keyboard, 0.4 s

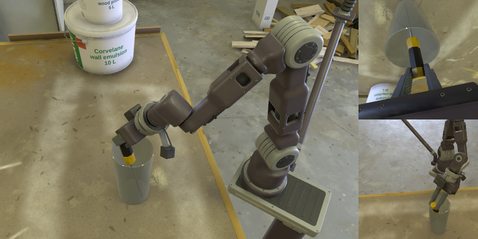R -88 653 559, -44 81 37, -65 0 -76, 29. Camera 878, 6 72 69, 100 -9 0

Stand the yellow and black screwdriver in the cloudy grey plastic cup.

> f3 z19
